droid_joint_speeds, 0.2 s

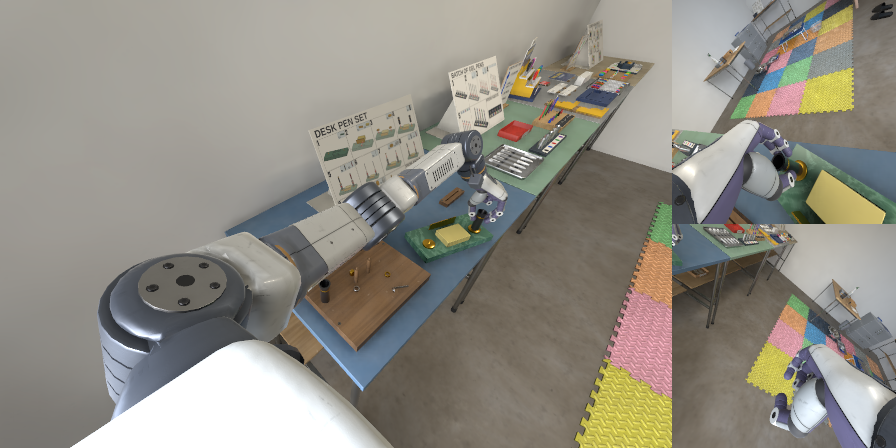R joints 136 76 -126 130 74 -68 56, 470 -300 1012, 0 1 -100, 100 1 0, 11, tips 18 28 107, 18 66 108, 6 43 74, -10 40 66, -21 39 59. L joints 67 16 -21 32 54 -73 -52, 761 248 852, 0 -1 -100, -69 73 -1, 19, tips 15 -31 123, 23 -65 125, 6 -66 125, -10 -42 56, -22 -41 51. Torso joints 636. Head 51 43. Camera 102 65 1352, 46 56 -69, 78 -63 0

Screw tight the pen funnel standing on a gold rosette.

[0.00, -0.02, 0.00, 0.00, 0.00, 0.00, 0.02, 0.88, 0.000, 0.000, 0.000, 0.000, 0.000, 0.000, 0.000, 0.000, 0.000, 0.000, 0.000, 0.000, 0.000, 0.000, 0.000, -0.47, 0.14, -0.07, 1.01, -0.51, 0.20, 1.52, 0.79, 0.000, 0.000, 0.000, 0.000, 0.000, 0.000, 0.000, 0.000, 0.000, 0.000, 0.000, 0.000, 0.000, 0.000, 0.000, 0.000, 0.00, 0.00]
